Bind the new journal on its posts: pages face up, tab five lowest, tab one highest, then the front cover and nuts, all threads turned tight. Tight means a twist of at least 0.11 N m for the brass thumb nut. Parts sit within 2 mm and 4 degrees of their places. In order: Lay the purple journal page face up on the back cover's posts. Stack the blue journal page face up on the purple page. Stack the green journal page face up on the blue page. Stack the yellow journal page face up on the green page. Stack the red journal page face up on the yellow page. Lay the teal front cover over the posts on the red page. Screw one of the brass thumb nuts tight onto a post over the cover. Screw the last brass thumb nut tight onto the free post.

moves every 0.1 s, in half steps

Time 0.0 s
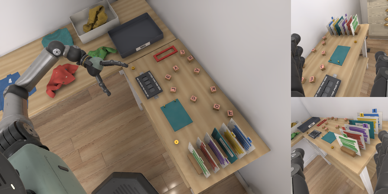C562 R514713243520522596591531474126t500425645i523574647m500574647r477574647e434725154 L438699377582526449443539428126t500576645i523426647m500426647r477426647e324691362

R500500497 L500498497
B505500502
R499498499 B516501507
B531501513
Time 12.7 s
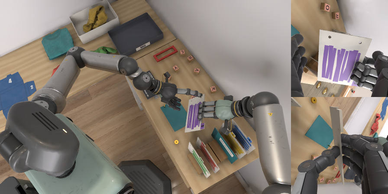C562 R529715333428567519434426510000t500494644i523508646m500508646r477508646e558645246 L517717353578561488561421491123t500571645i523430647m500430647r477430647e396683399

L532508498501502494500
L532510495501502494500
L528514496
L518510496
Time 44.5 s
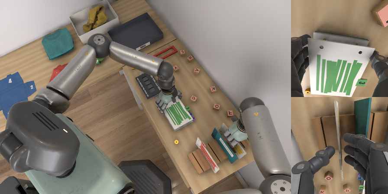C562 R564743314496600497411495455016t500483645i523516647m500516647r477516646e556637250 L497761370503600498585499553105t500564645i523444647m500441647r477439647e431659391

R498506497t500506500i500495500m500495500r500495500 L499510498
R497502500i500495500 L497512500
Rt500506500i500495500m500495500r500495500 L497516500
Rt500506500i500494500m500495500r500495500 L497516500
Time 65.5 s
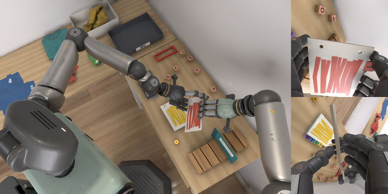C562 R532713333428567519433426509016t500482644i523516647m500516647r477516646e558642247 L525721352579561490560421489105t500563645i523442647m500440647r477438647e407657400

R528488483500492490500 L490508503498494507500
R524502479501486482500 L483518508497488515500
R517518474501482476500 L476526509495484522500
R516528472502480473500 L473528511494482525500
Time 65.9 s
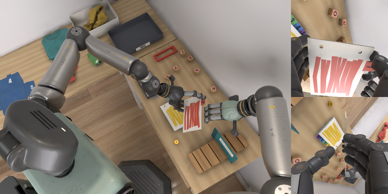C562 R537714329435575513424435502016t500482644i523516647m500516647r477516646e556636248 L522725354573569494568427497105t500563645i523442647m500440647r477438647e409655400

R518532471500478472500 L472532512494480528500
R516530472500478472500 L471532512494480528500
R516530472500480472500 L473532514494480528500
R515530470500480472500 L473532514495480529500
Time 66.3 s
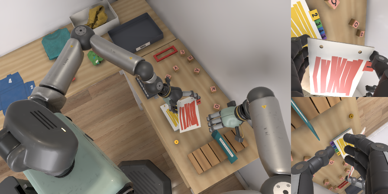C562 R542723322453588504412454486016t500482644i523516647m500516647r477516646e555632249 L515734357555584500583446513105t500563645i523442647m500440647r477438647e416653398

R515528470500478472500 L473532514495480529500
R519528470500478472500 L472532512494480528500
R522526470500480472500e502502493 L471532512494482528500
R524524469500480472500 L473532514494482528500
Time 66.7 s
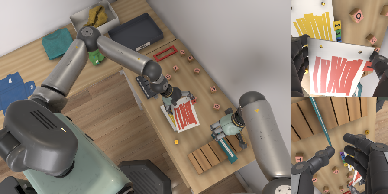C562 R547730315473596499408474471016t500482644i523516647m500516647r477516646e555630247 L509742361535594503590465528105t500563645i523442647m500440647r477438647e423652395

R524524469502480473500 L473534514495480527500
R524522469502480473500e503506488 L473534514495480527500
R520520471500482474500e506516485 L473532514494480528500e536506481
R515514480501486482500 L474532515494480528500e535508483
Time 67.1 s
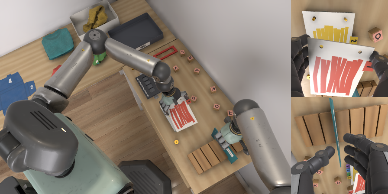C562 R553735309492600497410491457016t500482644i523516647m500516647r477516646e556632243 L503750364514599503589486543105t500563645i523442647m500440647r477438647e429654392

R509508488501492489500 L476534514494482525500e532514482
R502502493499496493500 L479534509495486519500
R499500496 L482534506497490515500
L491524505
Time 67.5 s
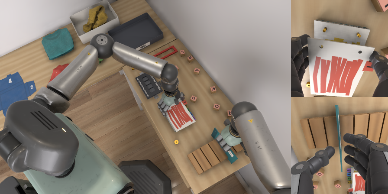C562 R555736308496600497411495455016t500482644i523516647m500516647r477516646e556632242 L499758366500600500585500552105t500563645i523442647m500440647r477438647e435657388

L494514502501498502500
L497506500
L497502500500500500500
hold
hold
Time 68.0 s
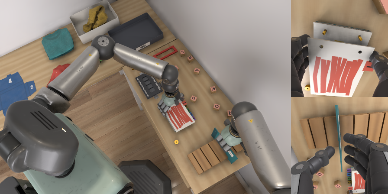C562 R554736308496600497411495455016t500482644i523516647m500516647r477516646e556632242 L499760366500600500585500552105t500563645i523442647m500440647r477438647e436658388

hold
R497504500 L495498504
R497510500 L493498508499500498500
R497516500 L490500513
R497522500 L490502516498500497500
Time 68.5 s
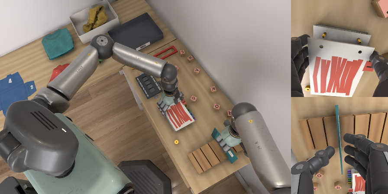C562 R554738308496600497411495455016t500482644i523516647m500516647r477516646e556633243 L498760367500600500585500552105t500563645i523442647m500440647r477438647e434658389

R496524498 L490504513
R496522498 L492506509
R497516500 L495508504
R497510500i500498500m500498500r500499500 L497510500
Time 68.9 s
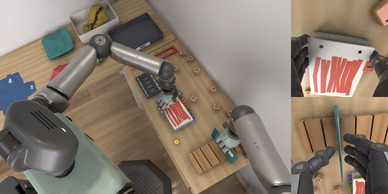C562 R554743308496600497411495455016t500482644i523516647m500516647r477516646e557636244 L497761370501600499585500552105t500563645i523442647m500440647r477438647e432659390

R497504500t500503500i500495500m500495500r500496500 L497512500
L497514500
R497500500t500504501i500495500m500495500r500496500 L497512500
Rt500503501i500495500m500495500r500496500 L499508498
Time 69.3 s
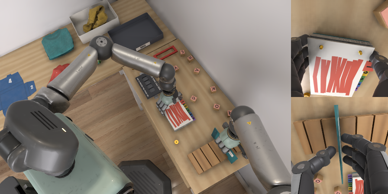C562 R554744308496600497411495455009t500485644i523511647m500511647r477512646e557636244 L497765370501600499585500552105t500563645i523442647m500440647r477438647e432661390

Rt500504500i500495500m500495500r500496500
Rt500505500i500495500m500495500r500496500
Rt500505500i500496500m500495500r500496500 L497502500
Rt500505500i500499500m500499500r500496500
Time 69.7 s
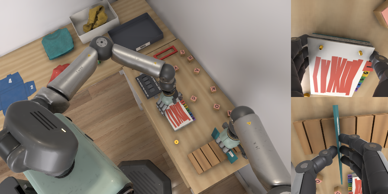C562 R554744307496600497411495455001t500488645i523507647m500507647r477508646e557637244 L497765370501600499585499552105t500563645i523442647m500440647r477438647e432662390

Rt500505497i500496498m500496498r500498499 Lt500489502i500506501m500506501r500504501
R497498500t500514492i500491495m500491495r500494496 Lt500496501i500502500m500502500r500501500
R496496498t500522486i500486493m500486493r500489494 Lt500501500i500499500m500499500r500499500
R496488498t500523486i500486493m500486493r500489494
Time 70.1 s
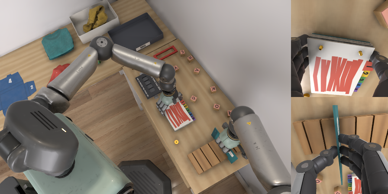C562 R554744307496600497411495455000t500491644i523506646m500506646r477506645e557636244 L497765370501600499585499552108t500565645i523441647m500439646r477437647e432662390

R494476499r500489495 L496498498t500501500i500499500m500499500r500499500
R494458502 L497492500i500499500r500499500
R494438505 L497482500t500503500i500497500m500497500r500497500
R491422512 L499464498500502497500t500506500i500492500m500494500r500494500
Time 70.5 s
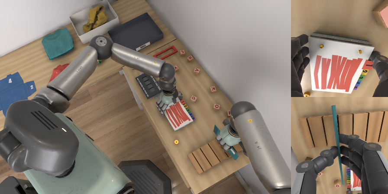C562 R553734308496600497411495455000t500491644i523506646m500506646r477506646e556632242 L497763370502600499585499552112t500567645i523439647m500437647r477434647e432661390

R491412520e486454508 L502448496501504494500i500491500m500493500r500494500
R489404524500500500500e481450515 L504444492501508489500i500493500m500495500
R485404527e478448517 L510446487504514482500r500499500
R483418526501504504500e476450521 L513450484504518476500r500501500
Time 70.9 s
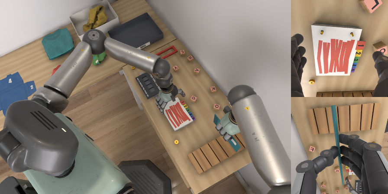C562 R552716313496600498411495455000t500491644i523506646m500506646r477506646e552622243 L499752368510600500588491547123t500571645i523431647m500431646r477429647e428655393

R483434526500506510500e477458523 L518450481506520472500
R480464523498512517500e489484524 L518452481506520472500
R479490522499518524500 L518454481506520472500
R478506520498520527500 L519456480505520471500
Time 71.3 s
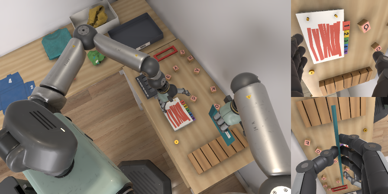C562 R547707319481598498408482465000t500491644i523506646m500506646r477506646e550618247 L504741364533594502590468530123t500572645i523430647m500431646r477431647e420651396

R476510521498520527500 L519456480505520471500
R473510521500520528500 L518454481506520472500
R472510520500522528500 L518454481506520472500
R474510518500522528500 L518454481505520471500
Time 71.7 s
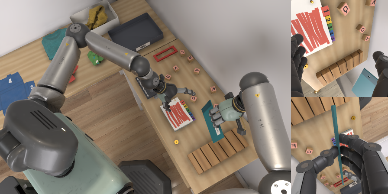C562 R541710324461592501410462480000t500491644i523506646m500506646r477506646e552624250 L509730359553585499584448514123t500572645i523430647m500431646r477431647e412650399

R475510520500522528500 L518454481505522471500
R475510520500522528500 L518456481506522472500
R475510520498520527500 L518458481506520472500
R475510520500520528500 L519458482505518473500e472508507
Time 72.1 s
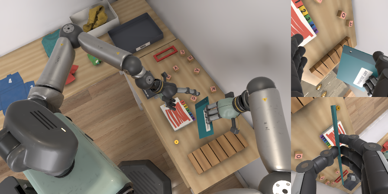C562 R536712329443582508418443495000t500491643i523506646m500506646r477506646e555632251 L514721355569572493572431499123t500572645i523430647m500431646r477431647e404652401

R474510518501522527500 L518460484503518475500
R475512517500522526500 L512470486502514480500
R477510516499518524500 L504482492503508488500
R481506512499514518500 L502488496502504493500
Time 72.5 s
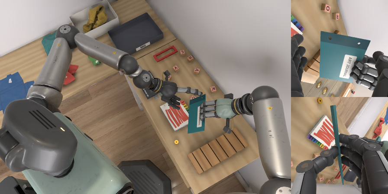C562 R531714333430570516430429507000t500491643i523506646m500506646r477506646e557642249 L517715353576563488563423491123t500572645i523430647m500431646r477431647e399653402

R488502507501510512500
R494500502 L499498498
R494500499500502503500t500521489m500485493
hold
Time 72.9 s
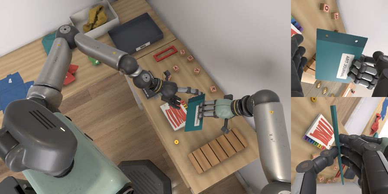C562 R529715334428567519434426510000t500491644i523506646m500506646r477506646e558645247 L517715353577563488563422491123t500572645i523430647m500431646r477431647e399653402

R497498500
hold
hold
Re500506503 L503502498
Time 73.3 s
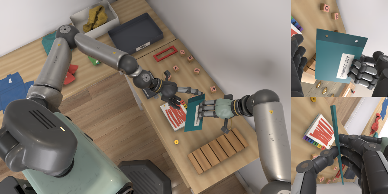C562 R529714334428567519434426510000t500491644i523506646m500506646r477506646e558645247 L517715353577563488563422491123t500572645i523430647m500431646r477431647e399653402

L509506498502500499500
L519512498503500498500
L527514499504500499500
L525520496
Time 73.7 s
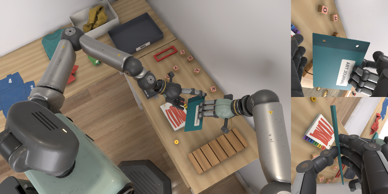C562 R529714334428567519434426510000t500491644i523506646m500506646r477506646e558646247 L521717353577563489562422490123t500572645i523430647m500431646r477431647e403656401

L520516497502500499500
L513512497
L508506497
hold
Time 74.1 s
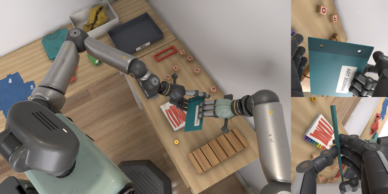C562 R529715334428567519434426510000t500491644i523506646m500506646r477506646e558646247 L525721352577563490562422489123t500572645i523430647m500431646r477431647e407658400

hold
Lt500497500i500502500m500502500r500502500
Lt500494500i500505500m500505500r500505500
Lm500505500r500505500
L499500498t500496500i500504500m500505500r500505500
Lt500497500i500504500m500505500r500505500
Li500504500m500505500r500505500
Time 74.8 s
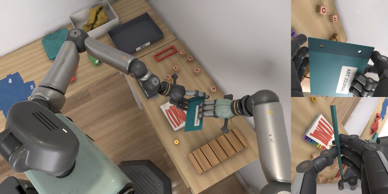C562 R530715334428567519434426510000t500491644i523506646m500506646r477506646e558646247 L525721352577563490562422489110t500565645i523437647m500438647r477437647e407658400

Lt500497500i500504500m500505500r500499500
Lt500502500i500504500m500501500r500499500
Li500504500
Li500504500
Li500505500
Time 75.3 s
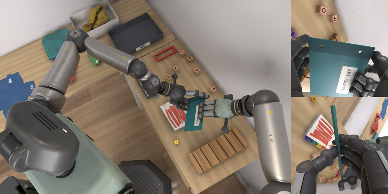C562 R530714334428567519434426510000t500491644i523506646m500506646r477506646e558646247 L525721352577563490562422489110t500567645i523442647m500439646r477436646e407658400

Lt500494501i500501500m500502500r500502500
Lt500488502i500503501m500505501r500505501
Lt500483502i500506501m500508501r500508501
L497498500i500508501m500509501r500508502
Lt500485502i500510501r500509502
Lm500510502
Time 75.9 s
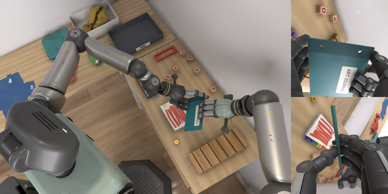C562 R530715334428567519434426509000t500491644i523505646m500506646r477506646e558646247 L525721352577563490562422489105t500564645i523443647m500441647r477439647e407658400

Lm500509501r500508501
hold
Rt500516492i500490496m500489495r500491497
Rt500506498i500496499m500496499r500497499
Rt500499500i500501500m500501500r500501500
hold
Rt500499499i500501499m500501499
Rr500501499
Rt500497500i500503500m500503500r500503500
Rt500493500i500508500m500508500r500507500
Rt500492500
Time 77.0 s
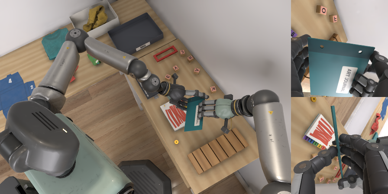C562 R530715334428567519434426510006t500487644i523510646m500510646r477511646e558646247 L525721352577562490562422489105t500564645i523444647m500441647r477439647e407658400

Rt500495500
R499498498t500498501r500503501
R505492496t500500501
R511484494502500499500
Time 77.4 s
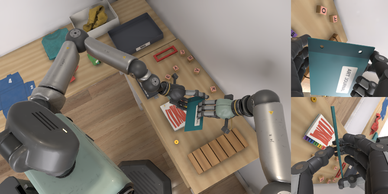C562 R530714334428567519434426510016t500482645i523515646m500516646r477516647e558646247 L525721352577563490562422489105t500564645i523444647m500441647r477439647e407658400

R519478492505500496500 L494504502501498504500
R524478489508498491500 L488510504497494510500
R522486485514498482500i500501500 L482520506495488517500
R514494486517498476500 L475528510494482525500
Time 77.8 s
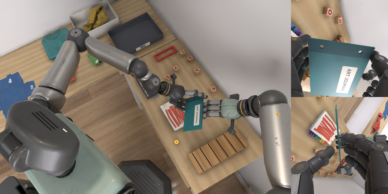C562 R535710332433571523428431504016t500482645i523515646m500516646r477516647e558643242 L523724354573568492568427494105t500564645i523444647m500441647r477439647e409657400

R509498485520498474500 L470532511494478528500
R507498487522498473500 L470534514495478529500
R509500488522498473500 L468538515494478531500
R508504491522498473500 L468538515494478531500
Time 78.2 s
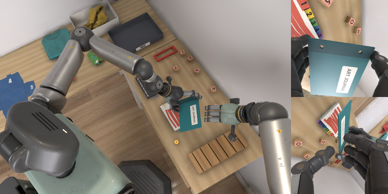C562 R538711329447578534416446493016t500482645i523516646m500516646r477516647e558643230 L517732357557582499582443509105t500564645i523444647m500441647r477439647e415655398

R504512499522498473500 L468538515494478531500e539486485
R502520509522498473500 L470536514494478531500e540490483
R499530518522500473500 L470536516494478531500
R497538528520500474500 L471538515494478531500
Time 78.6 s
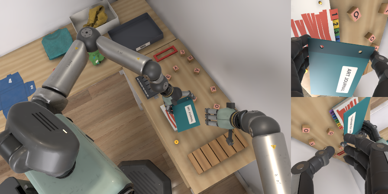C562 R539715331462581545408464485016t500482645i523516646m500516646r477516647e558646222 L511740360539592503589462524105t500564645i523444647m500441647r477439647e423653395

R496542531522498473500 L470538516495478529500
R495544532522498473500 L468538515494478528500
R496544531520498474500 L468538515492478529500
R497540528520498477500 L471538515494480528500
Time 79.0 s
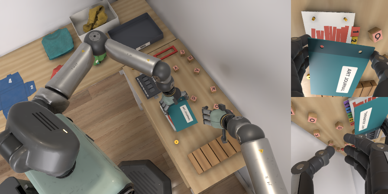C562 R539725339479578559403489480016t500482645i523516646m500516646r477516647e558651223 L503750364514599502589486543105t500564645i523444647m500441647r477439647e430656392

R496528521516498482500 L476540511496484524500e537506479
R496514511509500488500 L482536509498488517500e531500481
R497506505505500493500 L489524506499494508500e519502488
L494516502e509506495
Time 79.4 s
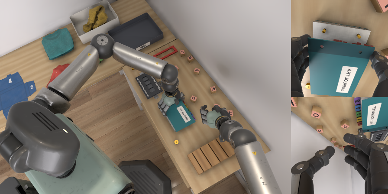C562 R539730342485575565402500478016t500482645i523516646m500516646r477516647e559655223 L499758366501600500586499551105t500564645i523444647m500441647r477439647e435657388

L497506500500500500500
L497502500
R497500500 L497500500
hold
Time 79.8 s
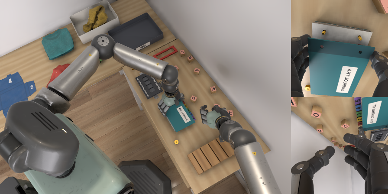C562 R539730342486574566402500478016t500482645i523516646m500516646r477516647e559655223 L499760366500600500586500552105t500564645i523444647m500441647r477439647e436658388

hold
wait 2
L495498504
L493500508499500498500
L489500511498498497500
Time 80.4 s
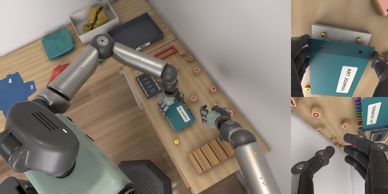C562 R539730342486574566402500478016t500482645i523516646m500516646r477516647e559655223 L499760367501600500586499552105t500564645i523444647m500441647r477439647e435658388

L486502514499498496500
L488504514499500496500
L492506509
L495506504499500498500
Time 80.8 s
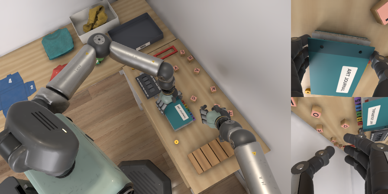C562 R539730343486574565402500478016t500482645i523516646m500516646r477516647e559655223 L497761370503600499585498552105t500564645i523444647m500441647r477439647e431658391

L497508500
L497510500
L497512500
L497510500
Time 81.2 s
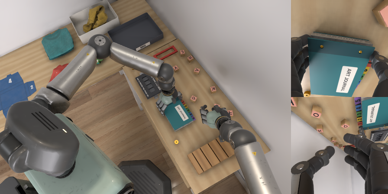C562 R539730342486574566402500478016t500482645i523516646m500516646r477516647e559655223 L497764370503600499585498552105t500564645i523444647m500441646r477439647e431660391

L497506500
L497504500
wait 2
Lt500489501i500506501m500507501r500505501
Lt500496500i500502500m500502500r500502500
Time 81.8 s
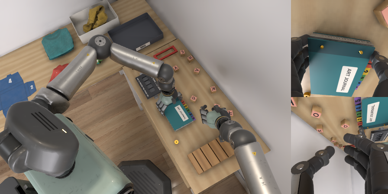C562 R539730342486574566402500478016t500482645i523516646m500516646r477516647e559655223 L497764370503600499585498552105t500564645i523444647m500441646r477439647e431660391

Lt500501500i500499500m500499500r500499500
hold
Li500499500m500499500r500499500
Lt500500501i500499500m500499500r500499500
L497498500t500502500i500497500m500497500r500497500
Lt500505500i500493500m500494500r500495500
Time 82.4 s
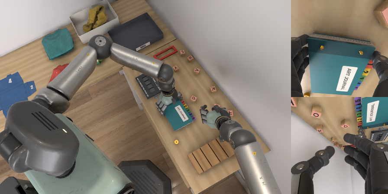C562 R539730342486574565402500478016t500482645i523516646m500516646r477516647e559655223 L497765370503600499585498552110t500567645i523442647m500439646r477437647e431661391

Lt500503500i500493500
Lt500501500r500499500
Lt500499500i500497500
Lt500498500
Lt500499500
hold
L497496500
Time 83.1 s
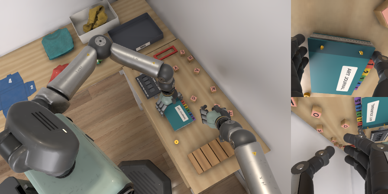C562 R539730342486574566402500478016t500482645i523516646m500516646r477516647e559655223 L497765370503600499585498552117t500568645i523433647m500434646r477433646e431661391

L497484500
L497470500
L499464498
L499466498500498500500t500498500i500501500m500503500r500502500
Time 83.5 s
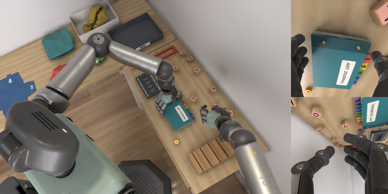C562 R539730342486574566402500478016t500482645i523516646m500516646r477516647e559655223 L497760370503600499585498552117t500568645i523433647m500434646r477433646e430658391

L498474491500492500500t500494500i500505500m500506500r500506500
L498482481500486500500t500491500i500508500m500509500r500509500
L500482464498474501500t500489500i500510500m500510500r500510500
L504478451498460501500i500511500m500511500r500511500e523486487
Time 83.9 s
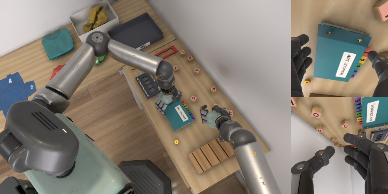C562 R539730343486574565402500478016t500482645i523516646m500516646r477516647e559655223 L497755366503600499579498562100t500560645i523441647m500442646r477442647e431656391

L503478442500454503500t500493500i500511500m500511500r500511500e531476481
L501478440500452503500t500494500i500512500m500512500r500511500e533472477
L501484440498452501500t500494500i500511500m500512500r500511500e531480475
Re499496508 L504488441500452500500t500493500i500512500m500512500r500512500e529492479
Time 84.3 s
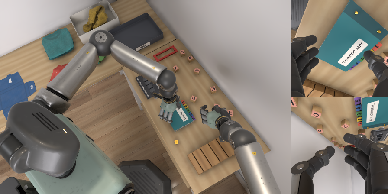C562 R539730342486574566402500478016t500482645i523516646m500516646r477516647e559655223 L498751353502600499552500586080t500553645i523454647m500456646r477455646e437651386

L503494442500452500500t500491500i500512500m500512500r500512500e535494473
L501498440498450501500t500490500i500512500m500512500r500512500e533494474
L501506440498452501500t500490500i500512500m500512500r500512500e535502470
L503510439500452500500t500490500i500512500m500510500r500511500e537498466
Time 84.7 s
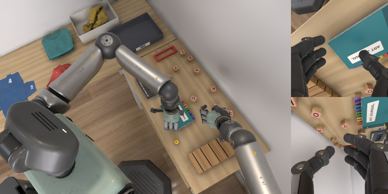C562 R539730342486574565402500478016t500482645i523516646m500516646r477516647e559654223 L499750341501600499522500598059t500545645i523467647m500468646r477467647e445650381

L503514439501452502500t500490500i500505500m500505500r500505500e538508465
L503516442500452503500t500489500i500505500m500503500r500504500e534528468
L501522443498452501500t500488500e529536469
L499526447500458500500t500498500
